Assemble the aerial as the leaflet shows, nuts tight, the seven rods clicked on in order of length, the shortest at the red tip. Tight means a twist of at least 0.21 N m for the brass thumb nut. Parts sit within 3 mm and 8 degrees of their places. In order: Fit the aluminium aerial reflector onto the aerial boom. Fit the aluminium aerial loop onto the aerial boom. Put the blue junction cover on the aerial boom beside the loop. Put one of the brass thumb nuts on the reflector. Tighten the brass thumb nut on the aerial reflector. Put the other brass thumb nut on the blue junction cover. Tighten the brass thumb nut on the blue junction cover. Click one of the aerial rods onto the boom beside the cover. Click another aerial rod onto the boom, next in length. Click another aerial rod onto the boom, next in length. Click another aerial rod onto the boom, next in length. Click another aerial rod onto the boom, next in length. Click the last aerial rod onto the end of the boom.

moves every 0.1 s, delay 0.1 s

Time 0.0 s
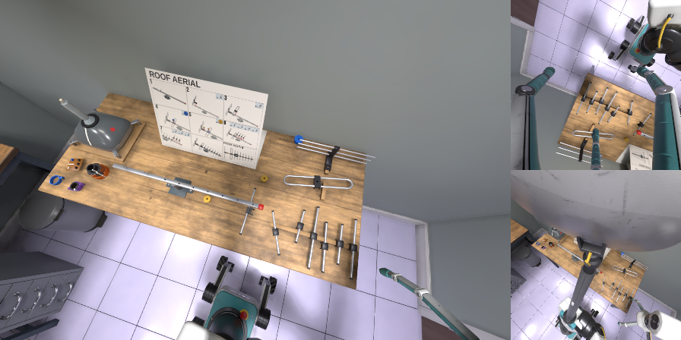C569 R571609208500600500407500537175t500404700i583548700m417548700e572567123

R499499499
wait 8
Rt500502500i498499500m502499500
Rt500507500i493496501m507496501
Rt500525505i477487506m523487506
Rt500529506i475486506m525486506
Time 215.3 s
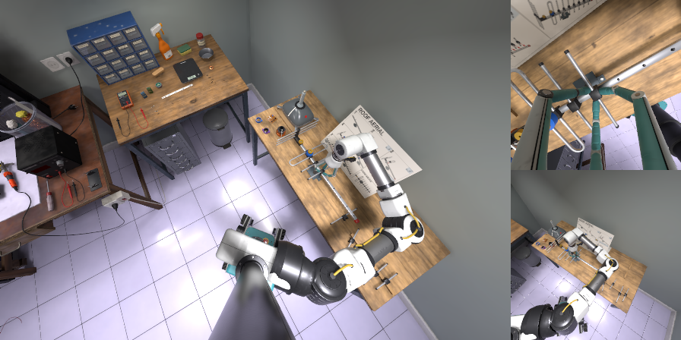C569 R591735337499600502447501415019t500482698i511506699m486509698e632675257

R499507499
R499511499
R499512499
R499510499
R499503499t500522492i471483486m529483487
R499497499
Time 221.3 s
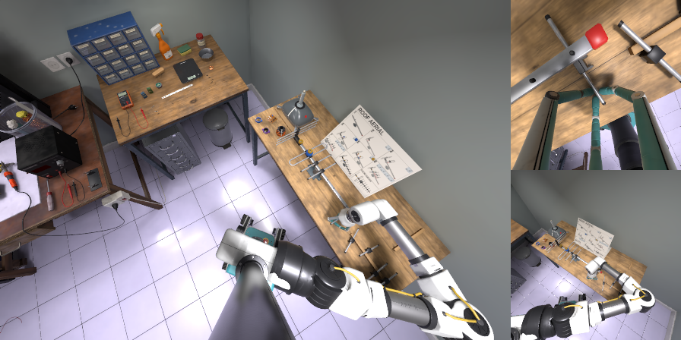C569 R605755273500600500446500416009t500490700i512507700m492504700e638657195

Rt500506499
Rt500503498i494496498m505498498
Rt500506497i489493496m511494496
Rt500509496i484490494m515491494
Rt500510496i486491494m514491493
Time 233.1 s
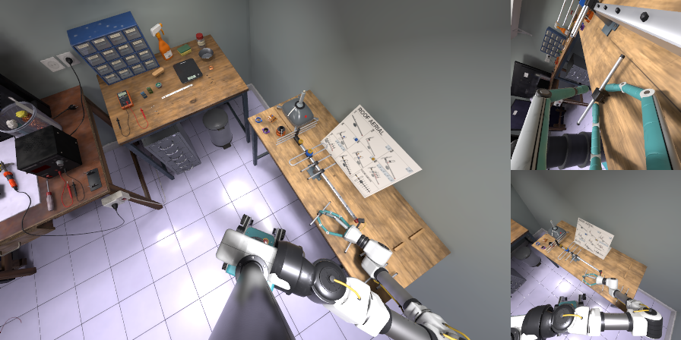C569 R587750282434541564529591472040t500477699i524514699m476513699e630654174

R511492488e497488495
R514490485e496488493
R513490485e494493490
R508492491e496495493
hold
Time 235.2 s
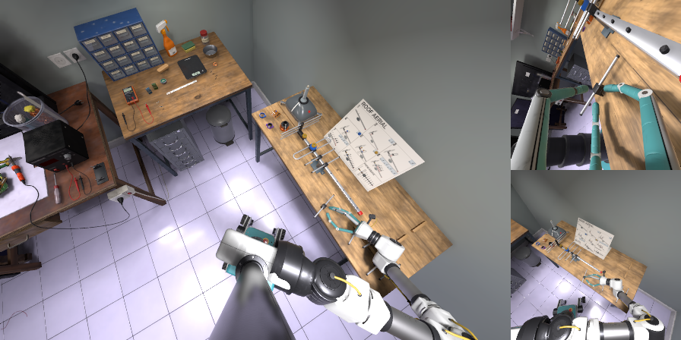C569 R599747286434541563529591472036t500476699i522512699m479512699e632653178

R503499506 B495501500
hold
R500499501
hold
hold
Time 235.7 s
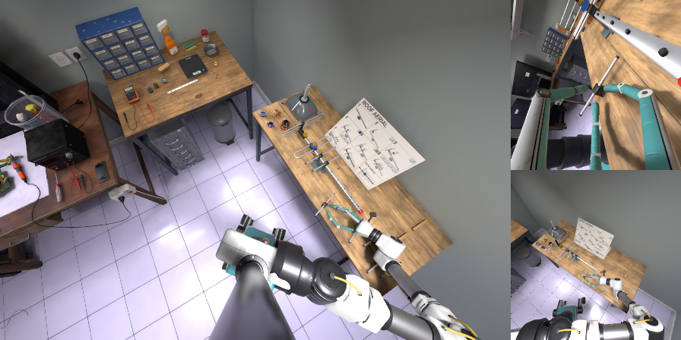C569 R601747288434541564529591472036t500476699i522512699m479512699e633654179

hold
R498488500499500498500
R497479501496500495500
R493477503488499488500
R489482506481499481500
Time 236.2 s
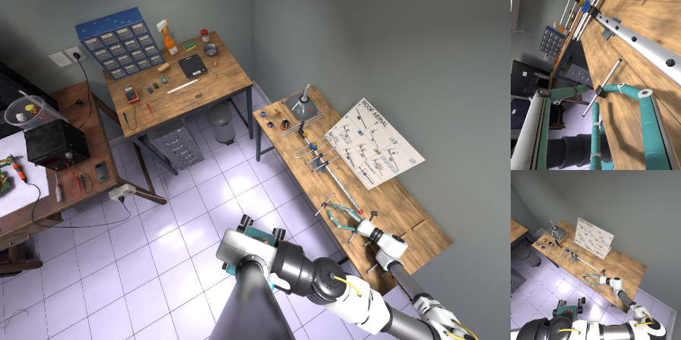C569 R601743289436545562532589469036t500476699i522513699m479512699e631653177

R487487509477499476500
R488491510476500475500
R488494509476500475500
R488496510475500474500
R488496512473500472500
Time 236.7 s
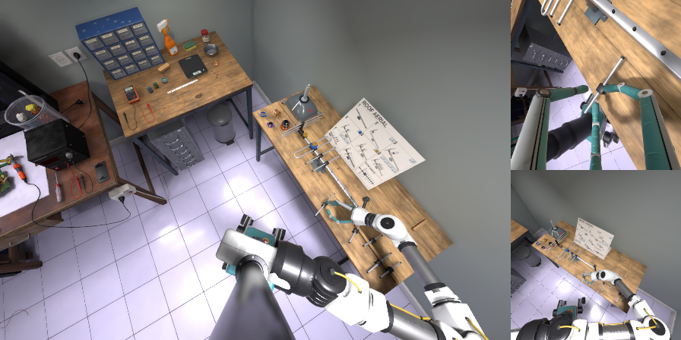C569 R596741291457582539559558444036t500476699i522513699m479512699e632647179

R489496513473501470500
R491496513475501472500
R492496510479501476500
R493497506485500484500
R495498503491500490500
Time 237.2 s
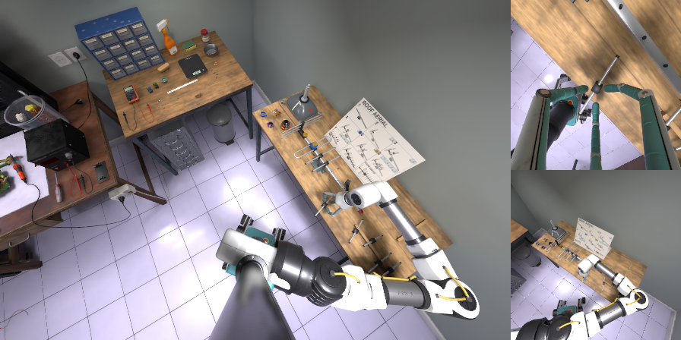C569 R595742293494600506572509431036t500476699i522513699m479512699e641661208

R497499500495500495500
R498500499
hold
hold
hold
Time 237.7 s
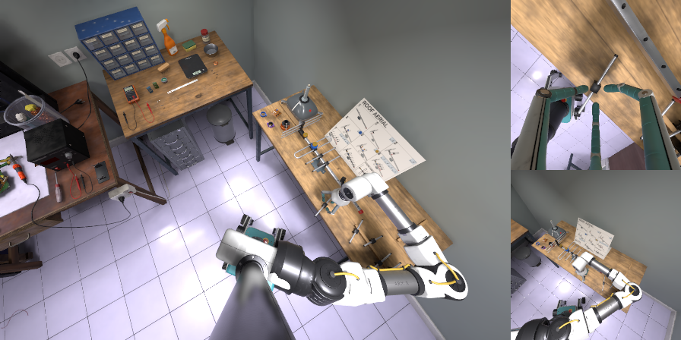C569 R595742293500600500572500431036t500476699i522513699m479512699e641665219

R498512499500501500500
R498523500500502500500
R498526500500502500500
R498518500
R498509499
hold
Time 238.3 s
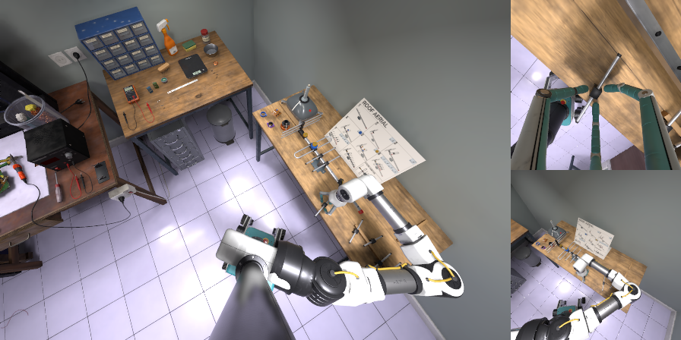C569 R594750294500600500571500429036t500476699i522513699m479512699e641667219

R499500500
hold
R499499500
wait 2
Rt500505500i496498500m504498500
hold
Rt500505500i496498500m504498500
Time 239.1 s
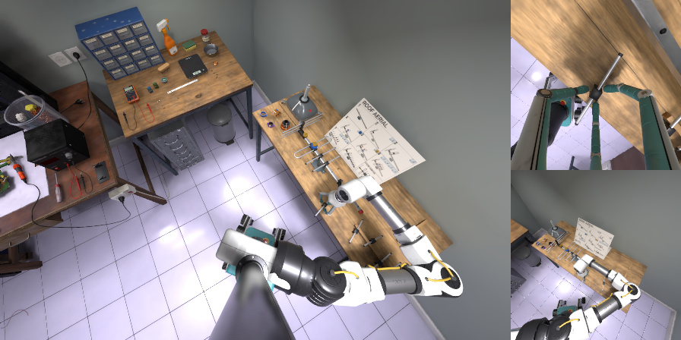C569 R594751294500600500571500429031t500479700i520511699m480511699e641668219

Rt500505500i496498500m504498500
Rt500505500i496498500m504498500
Rt500505500i501500500m500501500
Rt500505498i493496498m507496498
Rt500513494i481489492m519489492
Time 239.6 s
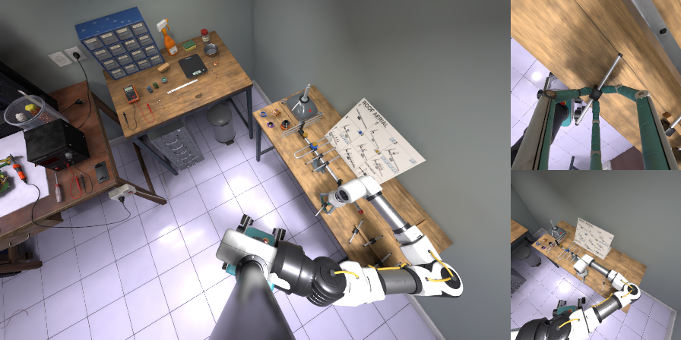C569 R594751294500600500571500429024t500485700i517510700m483510700e641668219

Rt500521491i470482486m530482486
Rt500522491i469483485m531482485
R498490500i470483486
R499473500m530483486
R500460506500502499500t500520492
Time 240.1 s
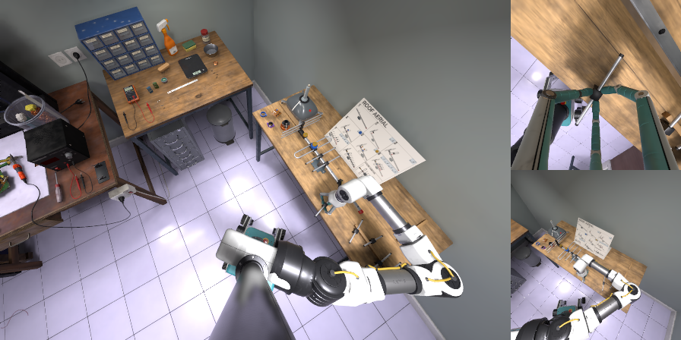C569 R594749294500600500571500429019t500487698i515509698m485509699e641668219

R503455515500503499500i470484486
R506461531499506499500
R511470547498509499500
R513477559498511499500
R515480566498512498500
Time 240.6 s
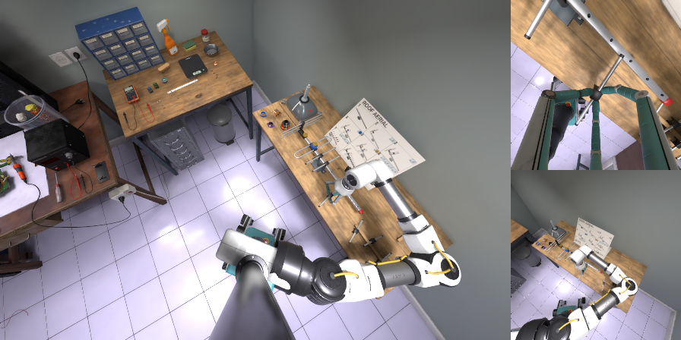C569 R598733306501600499565498424019t500488698i515509698m485509699e641666228

R515481566498512498500
R514483562499512498500t500519493i469484486m531483485
R512489552499510498500
R508497538500507498500
R505505522500504498500
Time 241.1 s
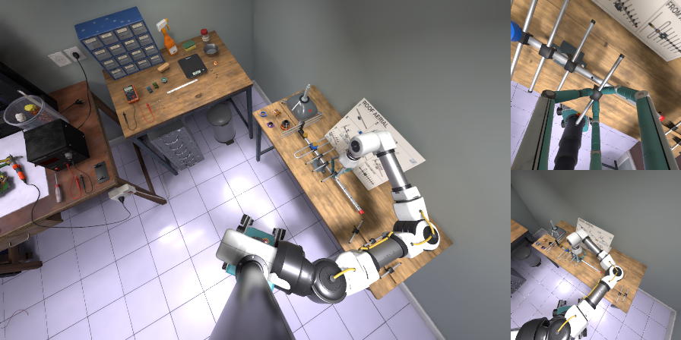C569 R605726332502600495550495414019t500488698i515509698m485509699e635667252

R502508510
R500507502m532484485
R499504500
hold
R499500499501500500500
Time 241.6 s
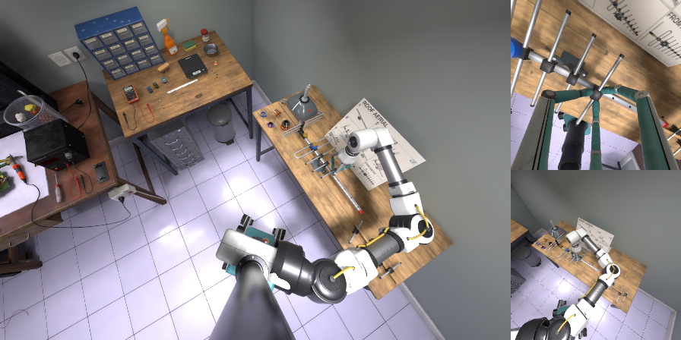C569 R606730336503600495548494413019t500488698i515509698m485509699e633668257

hold
hold
hold
hold
R497505501499499500500
R496511501499498500500
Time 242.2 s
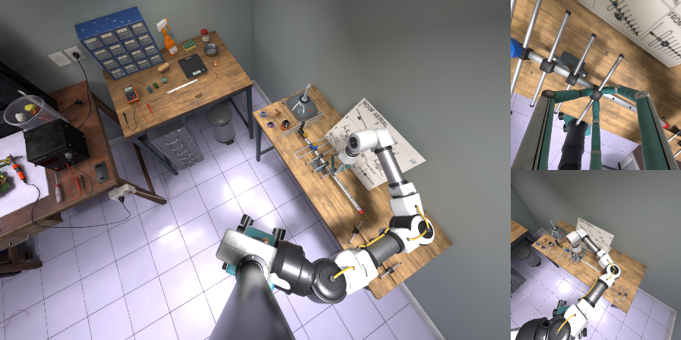C569 R606730336503600495548495413019t500488698i515509698m485509699e634668256

R496515501
R497513500
Ri468485486m532485485
R498503499
hold
